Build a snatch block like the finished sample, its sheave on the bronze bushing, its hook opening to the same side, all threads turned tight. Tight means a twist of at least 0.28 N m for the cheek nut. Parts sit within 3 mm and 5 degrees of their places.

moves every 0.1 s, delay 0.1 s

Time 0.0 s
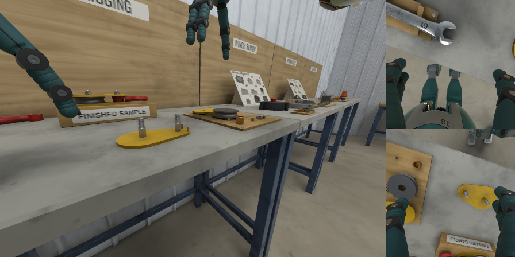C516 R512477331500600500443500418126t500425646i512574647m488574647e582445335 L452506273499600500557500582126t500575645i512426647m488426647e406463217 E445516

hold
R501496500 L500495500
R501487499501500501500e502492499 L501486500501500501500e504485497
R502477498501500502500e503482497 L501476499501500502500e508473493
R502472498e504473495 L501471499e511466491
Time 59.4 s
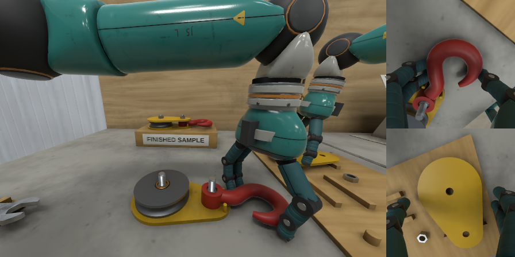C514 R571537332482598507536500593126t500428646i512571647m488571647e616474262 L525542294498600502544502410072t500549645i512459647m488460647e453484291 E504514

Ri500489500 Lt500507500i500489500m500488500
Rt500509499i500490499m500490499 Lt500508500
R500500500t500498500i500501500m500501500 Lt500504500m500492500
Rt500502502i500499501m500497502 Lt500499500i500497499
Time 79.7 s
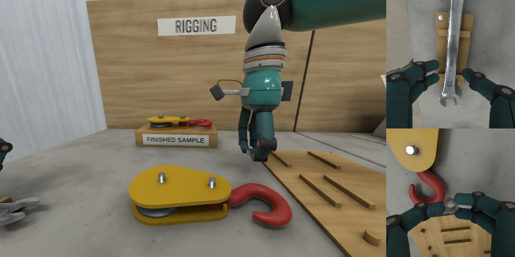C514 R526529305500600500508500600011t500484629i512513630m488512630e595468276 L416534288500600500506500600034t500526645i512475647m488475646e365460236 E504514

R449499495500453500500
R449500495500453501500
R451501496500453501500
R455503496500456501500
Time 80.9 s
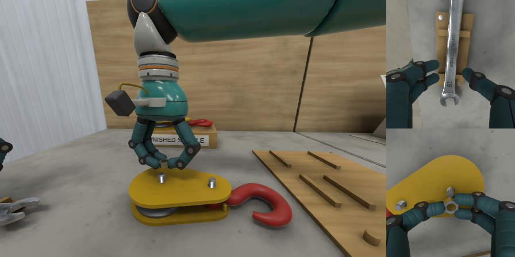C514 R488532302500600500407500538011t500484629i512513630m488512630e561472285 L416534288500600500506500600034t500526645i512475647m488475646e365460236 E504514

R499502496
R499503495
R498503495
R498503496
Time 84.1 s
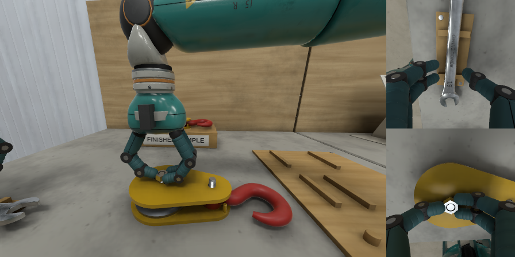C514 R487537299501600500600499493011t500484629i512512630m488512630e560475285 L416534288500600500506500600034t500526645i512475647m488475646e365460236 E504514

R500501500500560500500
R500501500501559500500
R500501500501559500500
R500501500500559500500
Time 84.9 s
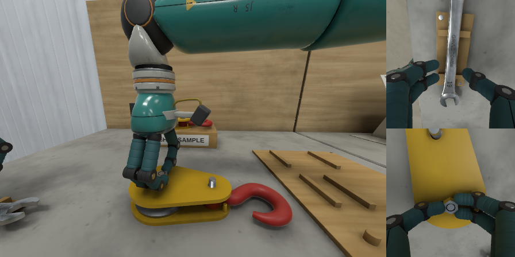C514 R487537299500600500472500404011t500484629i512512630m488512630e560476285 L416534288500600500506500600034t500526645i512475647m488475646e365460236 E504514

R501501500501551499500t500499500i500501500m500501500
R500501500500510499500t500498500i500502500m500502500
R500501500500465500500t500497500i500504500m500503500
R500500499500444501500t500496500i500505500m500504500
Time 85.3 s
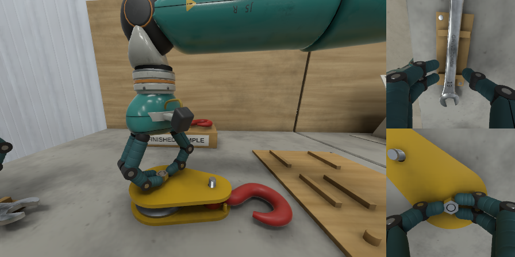C514 R487537299501600500424501435013t500483629i512513630m488513630e560477285 L416534288500600500506500600034t500526645i512475647m488475646e365460236 E504514

R500499499500441500500t500496500m500504500
R499500500499441500500i500502500
R499500500499440500500t500499500i500501500m500502500
R500500500500441500500t500501500i500501500
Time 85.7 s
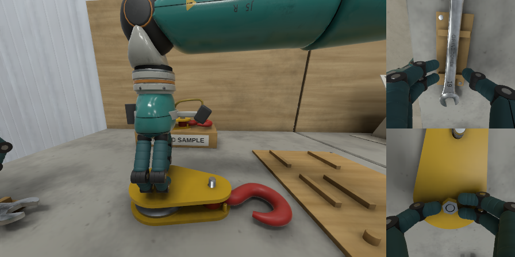C514 R487537299500600500511500401022t500479629i512518630m488518631e560476285 L416534288500600500506500600034t500526645i512475647m488475646e365460236 E504514

R500500500500440501500m500501500
R500500500499441501500
R500500500500442500500
R500500500500441500500
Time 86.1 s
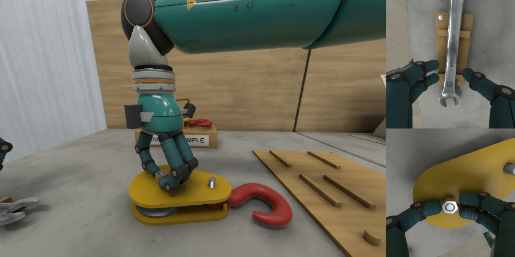C514 R487537299500600500584500446022t500480629i512519630m488519631e560476285 L416534288500600500506500600034t500526645i512475647m488475646e365460236 E504514

R500500500500441500500
R501500500499440500500
R501500500499441500500
R500500501500441501500
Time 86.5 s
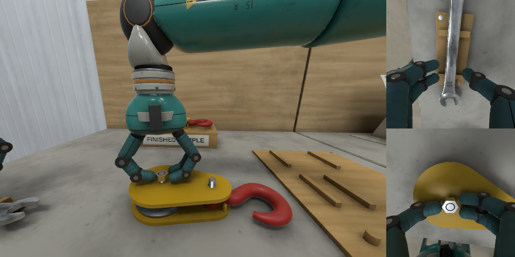C514 R488537299501600500595499532022t500480629i512519630m488519631e560475285 L416534288500600500506500600034t500526645i512475647m488475646e365460236 E504514

R500500501500441501500
R500500500499441500500
R500500500499441500500
R500500500500441500500
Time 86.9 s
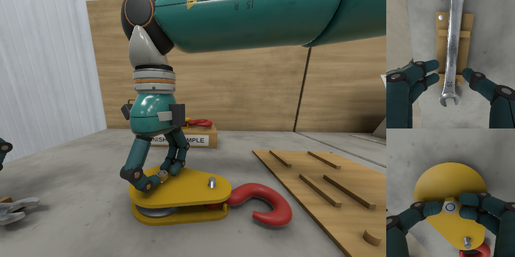C514 R487537299500600500534500594022t500480629i512519630m488519631e560475285 L416534288500600500506500600034t500526645i512475647m488475646e365460236 E504514

R500500500500441500500
R500500500500440500500
R500500500499440500500t500504500i500496500m500496500
R500500500499441500500t500505500i500495500m500495500
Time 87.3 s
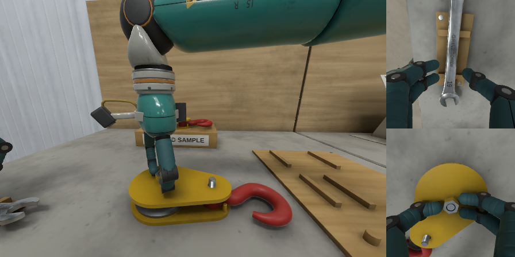C514 R487537299500600501448500586022t500480629i512519630m488519631e560475285 L416534288500600500506500600034t500526645i512475647m488475646e365460236 E504514

R500500500499445500500m500495500
R500500500500465500500t500499500i500495500m500495500
Ri500499500m500495500
Ri500501500m500495500
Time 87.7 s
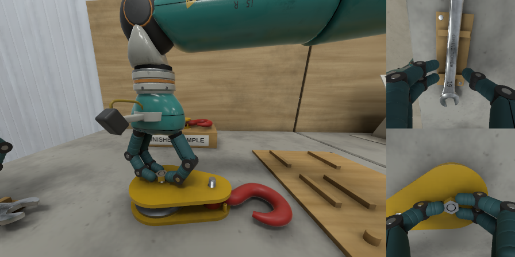C514 R487537299501600501407500538014t500483630i512514631m488513631e560475285 L416534288500600500506500600034t500526645i512475647m488475646e365460236 E504514

Rt500503499i500498499m500498499
R501500500500504500500t500507497i500495497m500497497
R500500500500525500500i500494497m500496496
R500500500500547500500m500497497
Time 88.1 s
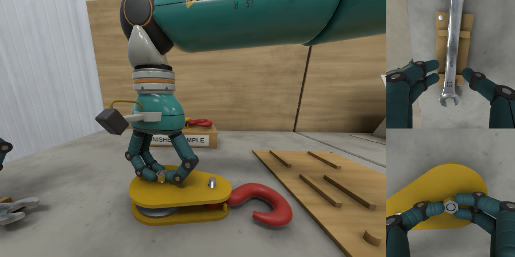C514 R488537299501600501410500544011t500484629i512513630m488511630e560474285 L416534288500600500506500600034t500526645i512475647m488475646e365460236 E504514

R500500500500557500500t500505498i500494498m500495498
R500500500501559500500t500506497
R500500500501559500500t500507497i500494498m500494498
R500500500500559500500t500508496i500493497m500494497
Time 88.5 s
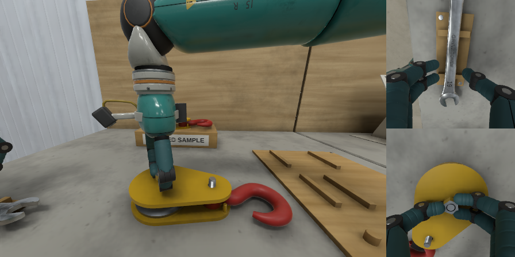C514 R487537299501600500474500596010t500484629i512512630m488511630e560475285 L416534288500600500506500600034t500526645i512475647m488475646e365460236 E504514

R500500500500560500500
R500500500501559500500t500509496i500492497m500493497
R500500500501559500500
R500500500500560500500
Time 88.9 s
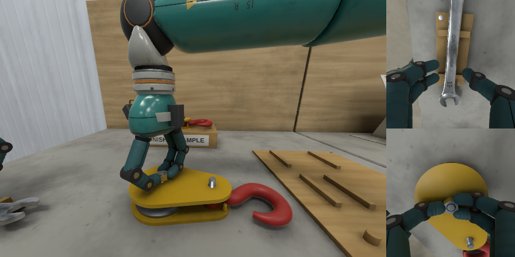C514 R487537299500600500549500587009t500485629i512512630m488510630e560475285 L416534288500600500506500600034t500526645i512475647m488475646e365460236 E504514

R500500500500559500500
R500500500500559500500
R500500500500559499500
R500500500500559499500
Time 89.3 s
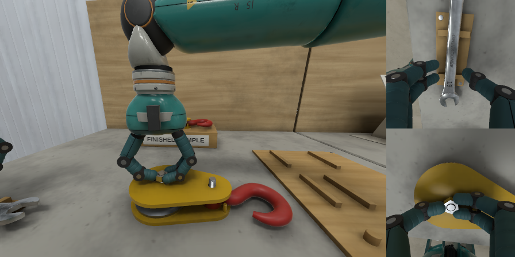C514 R487537299500600500600500505009t500485629i512512631m488510631e560475285 L416534288500600500506500600034t500526645i512475647m488475646e365460236 E504514

R500500500501559500500
R501500500501559500500
R501500500500560500500e500505500
R500500500500559500500
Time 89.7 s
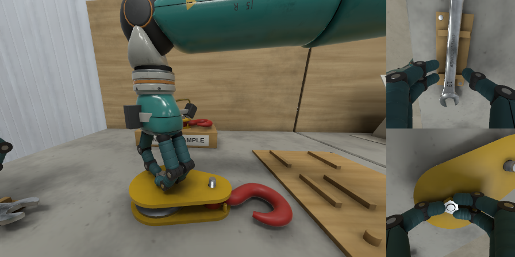C514 R487537299500600500567500425009t500485629i512511631m488510631e560475285 L416534288500600500506500600034t500526645i512475647m488475646e365460236 E504514

R500500500500559500500
R501500500500559500500
R501500500500559499500
R501500500501560499500t500507496i500494497m500495497
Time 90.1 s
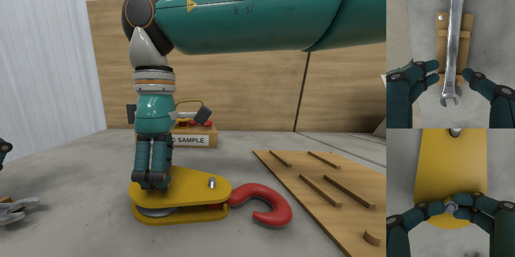C514 R487537299500600500484500401009t500485629i512511631m488510631e561477285 L416534288500600500506500600034t500526645i512475647m488475646e365460236 E504514

R500500500501559500500t500502499i500498499m500498499
R500500500500552500500t500499500i500501500m500501500
R500500499500510500500t500498500i500502500m500502500
R500501499500465500500t500497500i500503500m500503500
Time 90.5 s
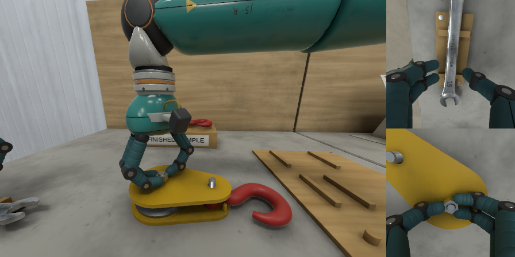C514 R487537299500600500421500439011t500483630i512513631m488511631e560477285 L416534288500600500506500600034t500526645i512475647m488475646e365460236 E504514

R500501499499445500500t500496500i500504500m500504500
R500500499499441500500t500495500i500507500m500508500
R500500500500440500500i500505500m500508500
R500500500500440501500t500499500i500503500m500505500
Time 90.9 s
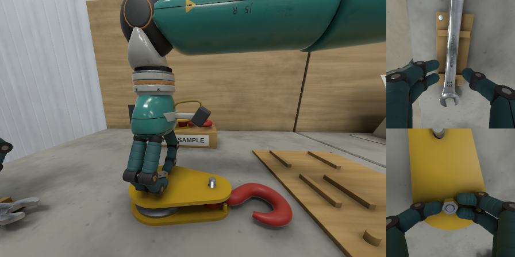C514 R487537299501600500489500401021t500479630i512518631m488517631e560477285 L416534288500600500506500600034t500526645i512475647m488475646e365460236 E504514

R500500500500441501500t500502500m500501500
R500500500500441500500t500502500
R500499500500441500500
R500499500499441500500
